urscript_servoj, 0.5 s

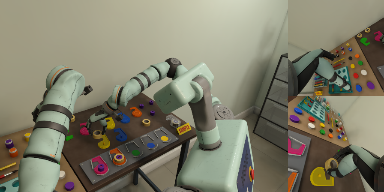R joints 132 57 -96 108 96 -62 75, 589 -23 69, 0 0 -100, 87 49 0, 33, tips 13 17 104, 18 62 105, 3 63 105. L joints 123 75 -56 102 127 -121 96, 576 204 253, 0 0 -100, -100 0 0, 81, tips 13 10 103, 18 -89 104, 3 -90 105. Torso joints 74. Base. Camera 88 579 689, 38 -78 -49, -88 -47 6
servoj([2.3035, 0.9898, -1.6743, 1.8771, 1.6833, -1.0817, 1.3045]) # right
rq_move(151) # right
set_thumb([0.013, 0.017, 0.104]) # right
set_index([0.018, 0.062, 0.105]) # right
set_middle([0.003, 0.063, 0.105]) # right
servoj([2.1508, 1.3145, -0.9699, 1.7857, 2.2091, -2.1122, 1.6783]) # left
rq_move(0) # left
set_thumb([0.013, 0.010, 0.103]) # left
set_index([0.018, -0.089, 0.104]) # left
set_middle([0.003, -0.090, 0.105]) # left
set_torso([0.074])
set_base([0.000, 0.000, 0.0000])

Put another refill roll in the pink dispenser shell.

servoj([2.4253, 0.7591, -1.6680, 1.9745, 1.6557, -1.1882, 1.7066]) # right
rq_move(197) # right
set_thumb([0.014, 0.033, 0.101]) # right
set_index([0.017, 0.052, 0.103]) # right
set_middle([0.003, 0.058, 0.104]) # right
servoj([2.1501, 1.3142, -0.9696, 1.7858, 2.2078, -2.1114, 1.6780]) # left
set_base([0.000, 0.000, 0.0005])
